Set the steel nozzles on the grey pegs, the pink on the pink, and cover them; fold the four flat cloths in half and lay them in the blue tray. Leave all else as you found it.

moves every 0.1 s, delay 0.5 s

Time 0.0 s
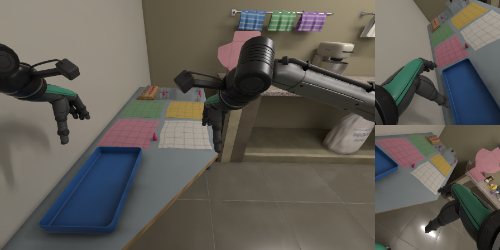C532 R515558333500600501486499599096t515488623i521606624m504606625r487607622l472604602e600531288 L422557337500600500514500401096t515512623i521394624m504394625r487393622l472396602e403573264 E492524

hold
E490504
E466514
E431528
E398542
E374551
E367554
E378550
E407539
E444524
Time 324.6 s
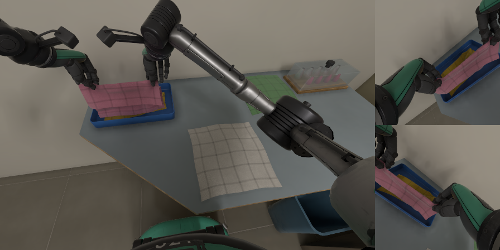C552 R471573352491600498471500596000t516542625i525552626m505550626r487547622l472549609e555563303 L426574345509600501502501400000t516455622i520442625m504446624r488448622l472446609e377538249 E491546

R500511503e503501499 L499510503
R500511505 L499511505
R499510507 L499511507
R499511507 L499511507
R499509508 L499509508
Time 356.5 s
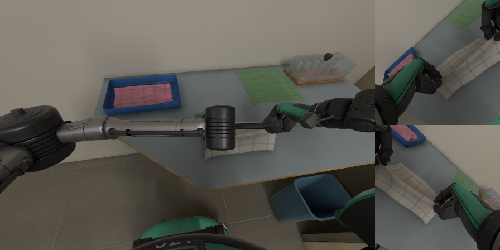C552 R568595323492600498471500596000t515544622i521555625m504554624r487550622l473552609e622504241 L520595315509600501501501400000t515456622i521443626m504446625r488450621l472448609e431556288 E491546

R491481513 L493481513
R489481515 L490481515
R487483516 L487483516
R485484518 L486483518
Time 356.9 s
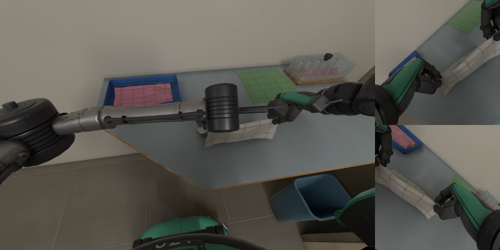C552 R567588326491600499471499596000t515544622i521555625m504554624r487550622l473552609e622502240 L520588318509600501501501400000t515456622i521443626m504446625r488450621l472448609e432554289 E491546

R484484518500499500500 L486483519
R484484518 L486483519
R484483518 L485484518
R484484518e495579534 L485483518
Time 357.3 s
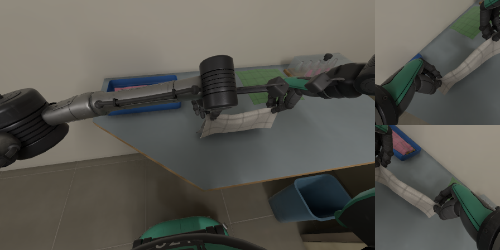C552 R563580332491600499471499596000t515544622i521555625m504554624r487550622l473552609e623507244 L516580324508600501501501400000t515456622i521443626m504446625r488450621l472448609e429549290 E491546

R484486518e485583538 L484485517
R481488518e478565539 L482487517e487491498
R476490517e474541539 L477491517
R472493516e473528537 L473493517
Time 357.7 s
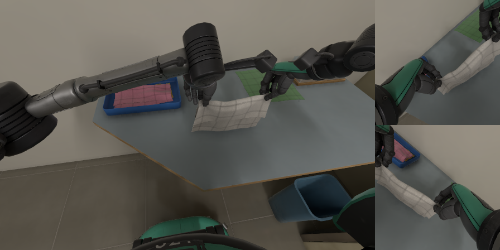C552 R557573339491600498471499596000t515544622i521555625m504554624r487550622l473552609e625522253 L511573332509600501501501400000t515456622i521443626m504446625r488450621l472448609e425546290 E491546

R470495516e473520535 L471496516
R470497516e473515532 L470497516
R470497516e473511530 L471498516
R471497516e473508527 L471497516
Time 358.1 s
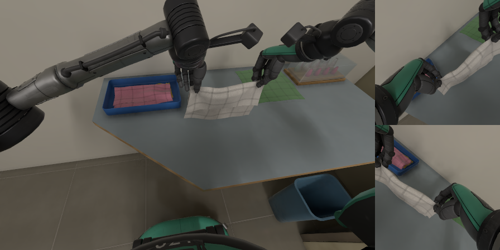C552 R551567346491600498471499596000t515544622i521555625m504554624r487550622l473552609e618549268 L504567338508600501501501400000t515456622i521443626m504446625r488450621l472448609e420542289 E491546

R471498515e473505525 L471498515
R471498515 L470497515
R470498515 L470498515
R470497515 L470498515
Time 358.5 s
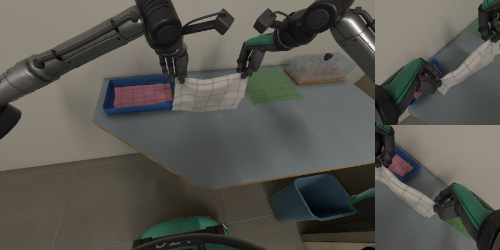C552 R539565352491600498471499596000t515544622i521555625m504554624r487550622l473552609e607556281 L492565345509600501501501400000t515456622i521443626m504446625r488450621l472448609e413542286 E491546

R469498512 L470499513
R469499510 L469499509
R468500506 L467500506
R467501504 L467501504
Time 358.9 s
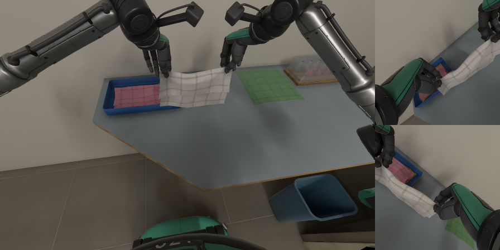C552 R528565358491600498471499596000t515544622i521555625m504554624r487550622l473552609e599557288 L482565351509600501501501400000t515456622i521443626m504446625r488450621l472448609e408542283 E491546

R466502503 L467502503
R467502503 L467501503
R467501503 L467502503
R467501503 L467502502e484497485
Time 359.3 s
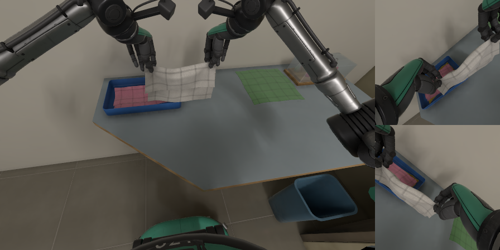C552 R514564363491600498471499596000t515544622i521555625m504554624r487550622l473552609e585558298 L468564356509600501501501400000t515456622i521443626m504446625r488450621l472448609e400542278 E491546

R467501503 L467502502
R467502502 L467501503
R468502502 L468502503
R470503503501500499500e477493506 L469503502
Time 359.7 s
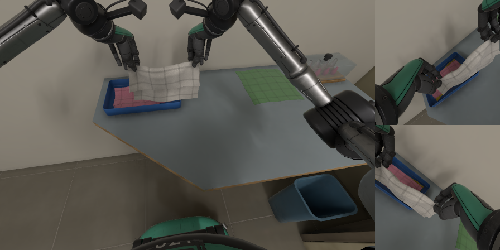C552 R501565365491600498471499596000t515544622i521555625m504554624r487550622l473552609e575558302 L454565358508600501501501400000t515456622i521443626m504446625r488450621l472448609e394543272 E491546

R476504502 L475504502
R483506501 L483506501
R491510500 L491510500
R496512501 L496511500
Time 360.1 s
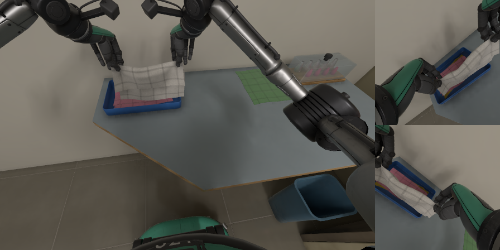C552 R487566366491600498471499596000t515544622i521555625m504554624r487550622l473552609e564556305 L441566359508600501501501400000t515456622i521443626m504446625r488450621l472448609e389542267 E491546

R499511500 L499510500
R500508500 L500508500
hold
L500501500
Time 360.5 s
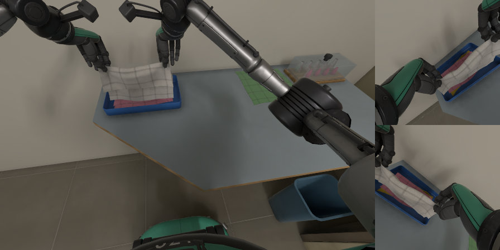C552 R479568367492600499471499596000t515544622i521555625m504554624r487550622l473552609e559555306 L432568359508600501501501400000t515456622i521443626m504446625r488450621l472448609e387543264 E491546

hold
hold
hold
hold
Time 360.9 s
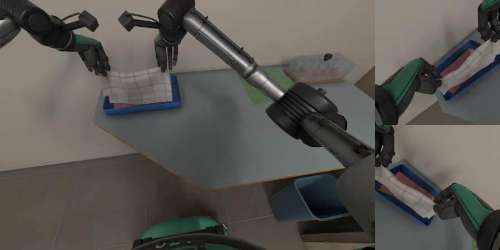C552 R478572367492600499471499596000t515544622i521555625m504554624r487550622l473552609e559557306 L431572359508600501501501400000t515456622i521443626m504446625r488450621l472448609e386544263 E491546

hold
hold
hold
R500501502 L500500502
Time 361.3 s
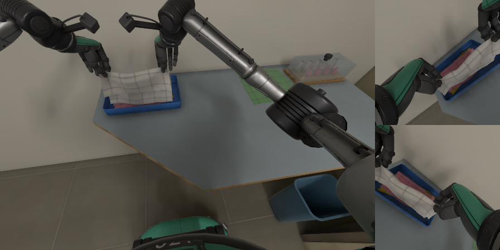C552 R478572367492600499471499596000t515544622i521555625m504554624r487550622l473552609e559557306 L431573359508600501501501400000t515456622i521443626m504446625r488450621l472448609e386544263 E491546

R499502504 L500502504
R499504507 L499504507
R499505508 L499506508
R499507508 L499507508
R499509506 L499509506
R500510504 L499510504
R499510503 L500511504
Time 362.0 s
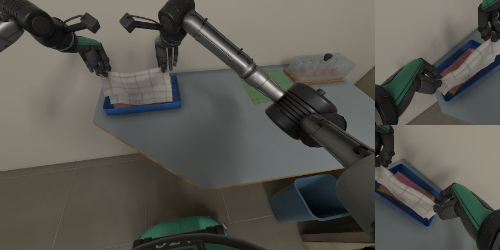C552 R478573368492600499471499596000t515544622i521555625m504554624r487550622l473552609e558557306 L431573360508600501501501400000t515456622i521443626m504446625r488450621l472448609e387545263 E491546

R499510505 L500510505
R499511507 L500510507
R500510508 L499510508
R499510508 L499510508
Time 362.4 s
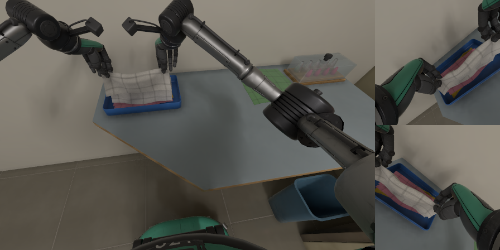C552 R477576371492600499471499596000t515544622i521555625m504554624r487550622l473552609e557557305 L430576363508600501501501400000t515456622i521443626m504446625r488450621l472448609e388546265 E491546

R499510508 L498510508
R499510508 L499510508
R500510506 L499511506
R500510504 L500511504
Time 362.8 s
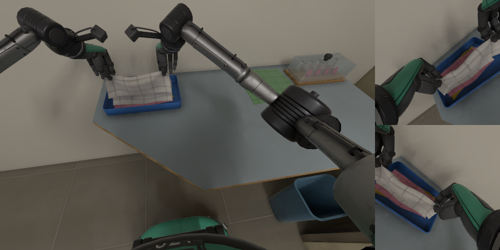C552 R477581374492600499471499596000t515544622i521555625m504554624r487550622l473552609e556559305 L430581366508600501501501400000t515456622i521443626m504446625r488450621l472448609e390548266 E491546

R500511502 L500511502
R500511501 L500510500
R500511499 L500510499
R500509499 L500509499
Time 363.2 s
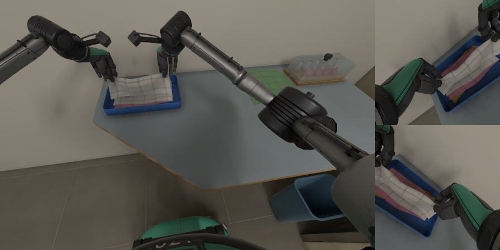C552 R476585377492600499471499596000t515544622i521555625m504554624r487550622l473552609e555559305 L430586369508600501501501400000t515456622i521443626m504446625r488450621l472448609e392549268 E491546

R500507499 L500507500e499500499
R500505500 L500505500e498499499
Le499499499
R500501500 L500501499
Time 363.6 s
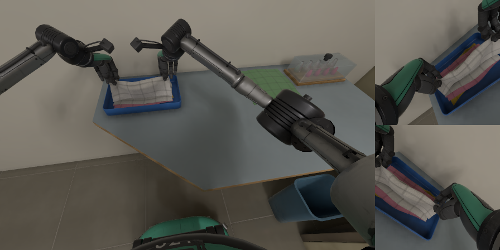C552 R476589377492600499471499596000t515544622i521555625m504554624r487550622l473552609e554560304 L430590370508600501501501400000t515456622i521443626m504446625r488450621l472448609e392550268 E491546

R500499499
hold
hold
hold
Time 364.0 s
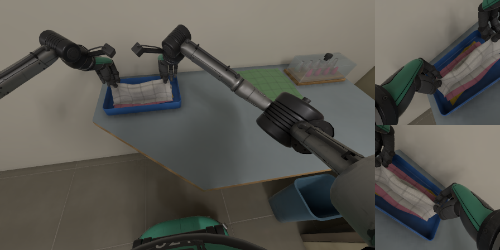C552 R476592377492600499471499596000t515544622i521555625m504554624r487550622l473552609e555562304 L430592370508600501501501400000t515456622i521443626m504446625r488450621l472448609e392550267 E491546

hold
R500502501 L500501501
R500504502 L500504501
R500506504 L500507503500500499500
R499508506 L500508504
R499509507 L499508506
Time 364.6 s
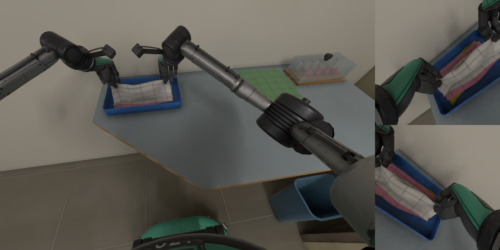C552 R476592377492600499471499596000t515544622i521555625m504554624r487550622l473552609e555562303 L430593370508600501501501400000t515456622i521443626m504446625r488450621l472448609e392551267 E491546

R499509508 L498507508
R499508509 L499507509
R499508509 L499507509
R499507510 L499507509
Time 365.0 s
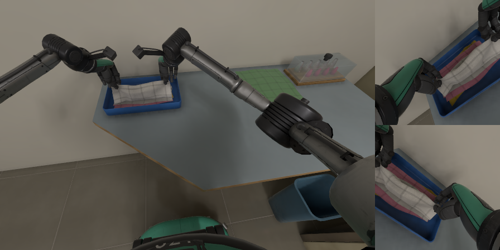C552 R476594379492600499471499596000t515544622i521555625m504554624r487550622l473552609e554562303 L430595371509600501501501400000t515456622i521443626m504446625r488450621l472448609e393552268 E491546

R499507510 L499507510
R499507510 L499507510
R499508509 L499507510
R499507510 L498506510
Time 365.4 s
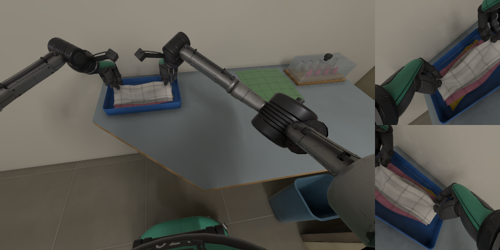C552 R476598382492600499471499596000t515544622i521555625m504554624r487550622l473552609e552562303 L429598374509600501501501400000t515456622i521443626m504446625r488450621l472448609e394553269 E491546

R499507511 L499505510
R498506510 L499505509
R499505509 L499505509
R499504507 L498504507
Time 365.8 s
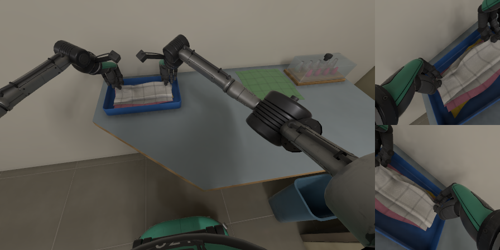C552 R475601386492600498471499596000t515544622i521555625m504554624r487550622l473552609e548561304 L429601378509600501501501400000t515456622i521443626m504446625r488450621l472448609e398553272 E491546

R500503505 L499502506
R499502503
R500500501
hold
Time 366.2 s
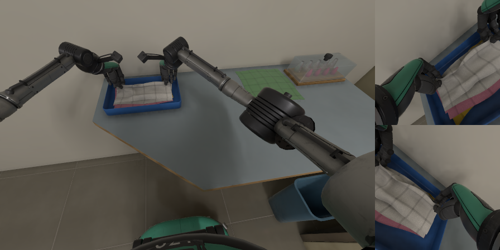C552 R474604390492600498471499596000t515544622i521555625m504554624r487550622l473552609e544559304 L428603382509600501501501400000t515456622i521443626m504446625r488450621l472448609e401554275 E491546

hold
hold
hold
R500500501t502515494i499488496m500496499r500501500l499501500 L500500501t502484493i499513495m501505498r500499500l500499500
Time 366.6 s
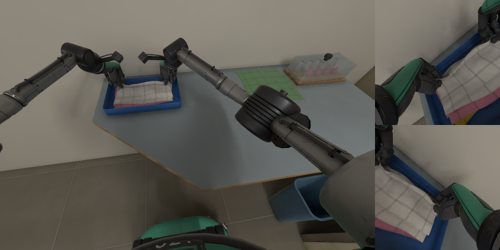C552 R474605392492600498471499596000t515544622i521555625m504554624r487550622l473552609e541558304 L428604384509600501501501400000t515456622i521443626m504446625r488450621l472448609e404554277 E491546

R500499502t501506498i500494498m500500499r500505500l499504500 L500500502t501493498i499508497m501501499r500496500l500496500
R499499502t500491502i500505500m500507501r500512500l500510500 L500499502t500509501i499497499m500493500r500492500l500490500
R499499502t500492502i500503500m500505501r500508500l500506500 L500499502t500508502i499499499m500496500r500492500l500492500
R500500502t500485502i500509500m500509501r500509500l499509500 L500499502t500515502i500492500m500491501r500491500l500491500
R500499502t500493501i500504500m500503500r500503500l500504500 L500499502t500507502i500496501m500496501r500495500l500496500
R500499502t500492501i500507500m500507500r500507500l500508500 L499499502t500509500i500492500m500493500r500491500l500492500
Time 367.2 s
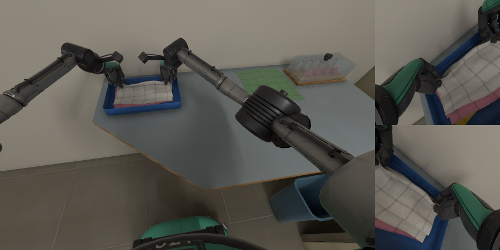C552 R474605392492600499471499596000t515543622i521555625m504554624r487550622l472553609e541557304 L427604384509600501501501400000t515456622i522443626m504446625r488450621l472448609e404554277 E491546

Rt500498500i500502500m500502500r500503500l501503500 L500498501t500502500i500498500m500498500r500497500l500497500
R500496501t500493500i500507500m500507500r500507500l501508500 L500496501t500506500i500494500m500494500r500493500l500493500
R500494501t500494500i500506500m500506500r500506500 L500494501t500506500i500494500m500494500r500494500l500494500
R500490501l500505500 L500491501
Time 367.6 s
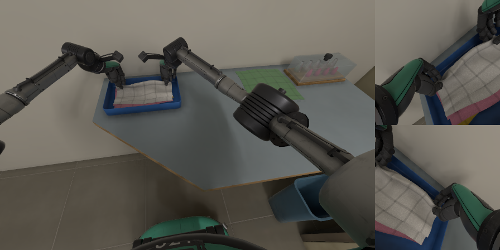C552 R474605393492600499471499596011t515534624i521560625m504561625r487561622l472561609e540557304 L427604385509600501501501400010t515465624i521440625m504440625r488441621l472438609e405554278 E491546

R500488500 L500489500
R500485499 L500485499
R500484498 L500483497
R501483496 L500482496
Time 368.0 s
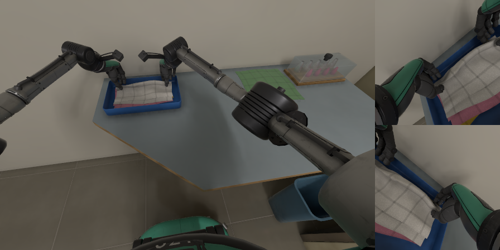C552 R474604394492600499471499596027t515526624i521568625m504568625r487568622l473571609e539556305 L427603386509600501501501400026t515474624i521433625m504432625r488432621l472430609e405553278 E491546

R500483495e509496503 L501483495
R501485495 L501485496
R501488497 L501489497
L500494498e497494500
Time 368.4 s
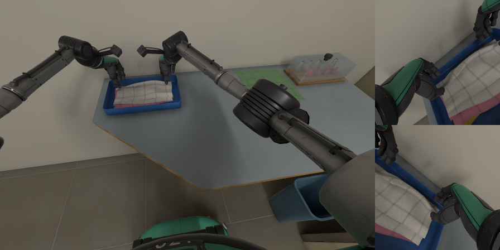C552 R474600394492600499471499596034t515523624i521571625m504572625r487572622l472574609e539555305 L427599386509600501501501400034t515477624i521429625m504429625r488428621l472427609e405552278 E491546

L500497499
hold
hold
hold
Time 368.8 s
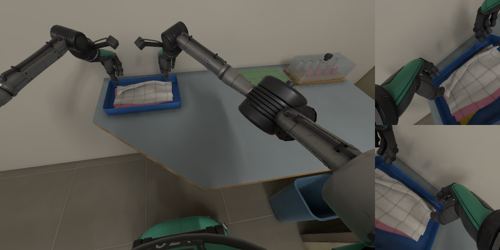C552 R474593392492600499471499596034t515523624i521571625m504572625r487572622l472574609e543553306 L427592384509600501502501400034t515478624i521429625m504429625r488428621l472427609e402550277 E491546

R505497497t500494500i500506500m500505500r500505500l500506500 L505498497t500506500i500494500m500494500r500494500l501494500
R510494493t500489500i500511500m500511500r500511500l500511500 L510496495t500511500i500489500m500489500r500489500l501492500
R518491490t500484500i500515500m500515500r500515500l500515499 L517493491t500516500i500485500m500485500r500485500l500484499
R523489488t500483500i500517500m500517500r500517500l500513498 L522491490t500517500i500483500m500483500r500483500l500484498
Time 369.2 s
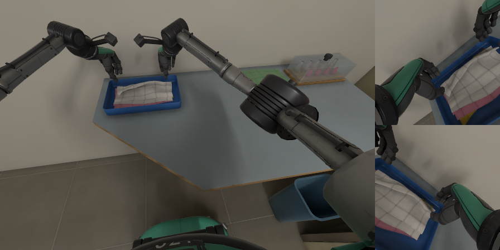C552 R474592392492600499471499596034t515523624i521571625m504572625r487572622l472574609e543553306 L427591384509600501501501400034t515478624i521429625m504429625r488428621l472427609e402548277 E491546

R528490488t500482500i500517500m500517500r500516500l500512497 L527491489t500518500i500483500m500483500r500484500l500485496
R531491489499500500500t501483499i500514500m500517500r500516500l500512495 L530492490t500517499i500486500m500483500r500484500l500487494
R533495491498500500500t501487498i500509499m500513500r500513500l500511495 L533495491t500513499i500491500m500487500r500491500l500490495
R534497493498500500500i500507499 L534497493499500500500i500494499r500493500
R535499494498500500500 L534499495498500500500r500496500
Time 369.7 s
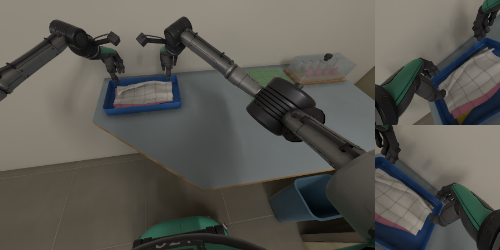C552 R478590390492600499471498596055t515512625i521582625m504582625r487582622l472585609e548555306 L431590382509600501502501400055t515488624i521418625m504418625r488418622l472416610e401549277 E491546

R535499495498500500500t500499500 L534499496r500497500
R536500495 L534500495499501500500
R535500495498500499500 L535500495499501500500i500499500e514497510
R535500496e526498492 L534500495
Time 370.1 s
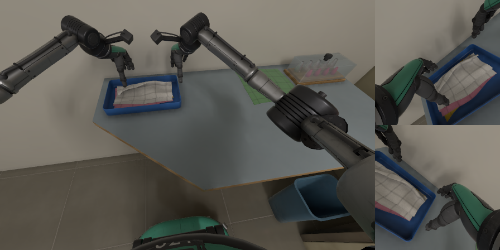C552 R492587385492600498471499596096t515489623i521602625m504605625r487605622l472602603e564559304 L444587378509600501502501400096t515511623i521397625m504395626r487397622l472397603e403549278 E491546

R535499496 L534499495499500500500
R536500495499500500500 L534499495498500500500
R535500495498500500500 L535499495
R535499496 L535499495
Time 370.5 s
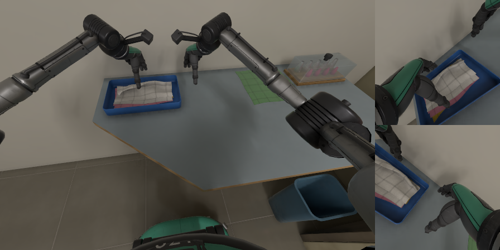C552 R506587383492600497471501596096t515487623i521606624m504606625r487607622l472604602e575561301 L458587376509600499501499400096t515512623i521395624m504394626r487393622l472395602e408549282 E491546

R534499496498501499500 L533500495499500500500
R533499495 L531500496
R530500495 L529499496499501500500
R525499497499500500500 L524499496
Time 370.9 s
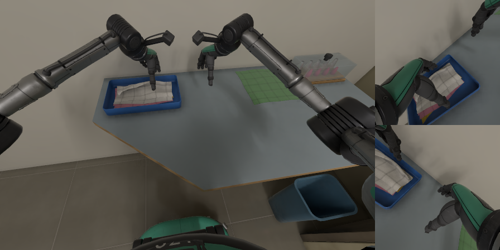C552 R518587382492600496471502596096t515488623i521606624m504606625r487607622l472604602e583560298 L470587374509600497501497400096t515512623i521396625m504394626r487393622l472395602e414549284 E491546

R518499498 L518499497
R509499499 L510500499500500500500
R503500499
hold
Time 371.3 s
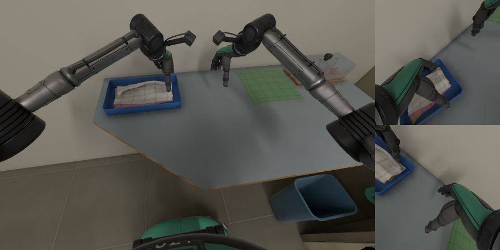C552 R534587380493600494472504596096t515488623i521606624m504606625r487607622l472604602e593559292 L485587373509599496501496400096t515512623i521396625m504394626r487393622l472395602e424549288 E491546

hold
hold
B500497500
B502490500
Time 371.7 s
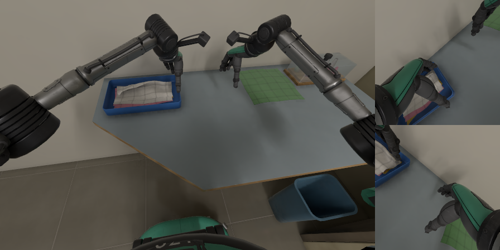C552 R540587379493600493472505596096t515488623i521606624m504606625r487607622l472604602e595559290 L492587372509599495500495400096t515512623i521396625m504394626r487393622l472395602e427549290 E491546

B504479500
B506467500
B508456500
B510448501
B511441501
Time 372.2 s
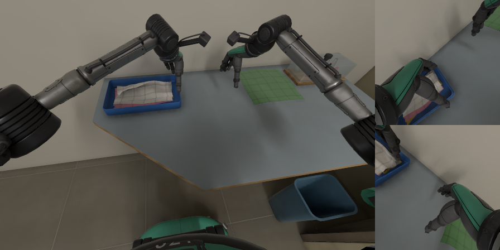C552 R540587379493600493472505596096t515488623i521606624m504606625r487607622l472604602e597559291 L492587372509599495500495400096t515512623i521396625m504394626r487393622l472395602e429549290 E491546

B512435501
B513432500
B513431500
B512433500
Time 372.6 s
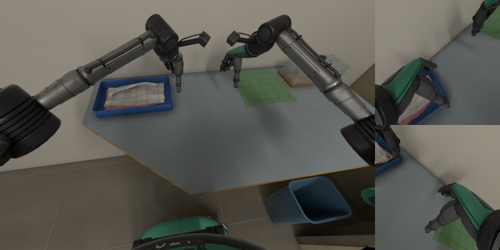C552 R540587379493600493472505596096t515488623i521606624m504606625r487607622l472604602e599559292 L492587372509599495500495400096t515512623i521396625m504394626r487393622l472395602e430549291 E491546

B512436501
B511442501
B509449501
B507459500
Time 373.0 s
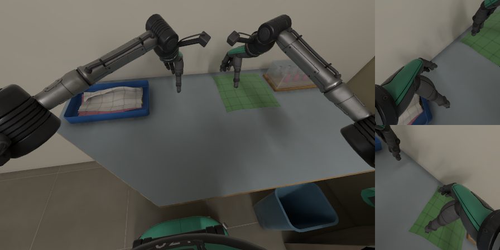C552 R540587379493600493472505596096t515488623i521606624m504606625r487607622l472604602e599559292 L492587372509599495500495400096t515512623i521396625m504394626r487393622l472395602e431549291 E491546

B506469500
B504481500
hold
hold
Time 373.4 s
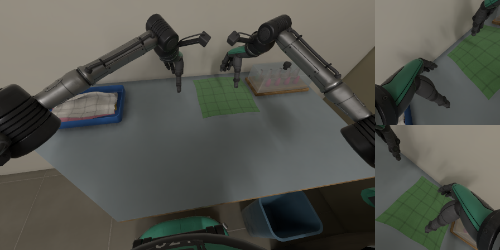C552 R540587379493599493472505596096t515488623i521606624m504606625r487607622l472604602e595559290 L491587372509599495500495400096t515512623i521396625m504394626r487393622l472395602e427549289 E491546

hold
hold
hold
hold
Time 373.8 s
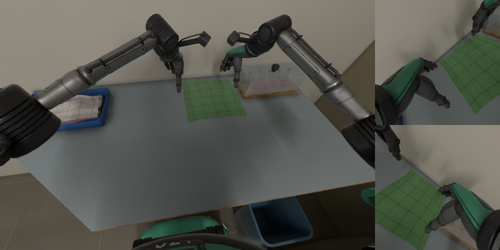C552 R540587379493599493472505596096t515488623i521606624m504606625r487607622l472604602e595559290 L491587372508600495500495400096t515512623i521396625m504394626r487393622l472395602e426549289 E491546

hold
hold
R502502501 L501502501
R505505504 L505506504
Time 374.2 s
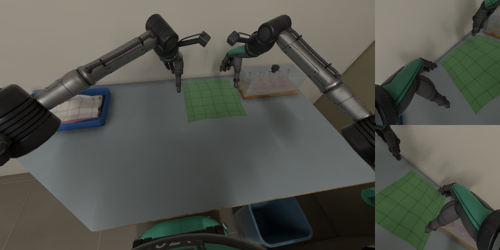C552 R540587379493600493472505596096t515488623i521606624m504606625r487607622l472604602e596559291 L492587372509599495500495400096t515512623i521396625m504394626r487393622l472395602e427549290 E491546

R508510506 L508510507
R510512508 L510513509
R511515508 L510516509
R510517508 L510518508500500500500
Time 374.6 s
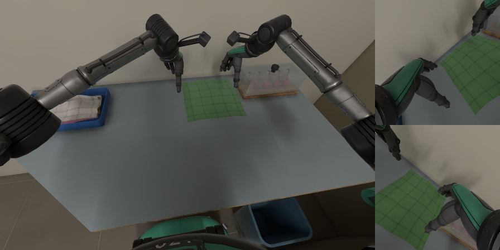C552 R540587379493600493472505596096t515488623i521606624m504606625r487607622l472604602e596559290 L492587372509599495500495400096t515512623i521396625m504394626r487393622l472395602e428549290 E491546

R508518505 L508518506
R506518503 L506518504
R504518502 L503518502
R503518501 L502518501
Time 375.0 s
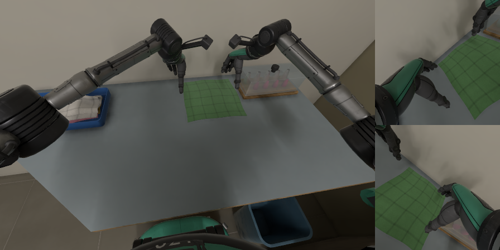C552 R543591382493600493472505596096t515488623i521606624m504606625r487607622l472604602e595560290 L495591375509599495500495400096t515512623i521396625m504394626r487393622l472395602e433550290 E491546

R502518500 L503518500
R502517500 L503518500
R502516500 L503516500
R502514500 L501514500
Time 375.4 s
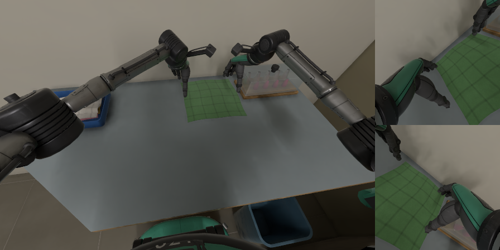C552 R546598384493599493472505596096t515488623i521606624m504606625r487607622l472604602e595562289 L498599377509599495500495400096t515512623i521396625m504394626r487393622l472395602e438552290 E491546

R502510500 L500510500
R501506500 L500506500
R501504500 L501504500
R500504499 L501504500
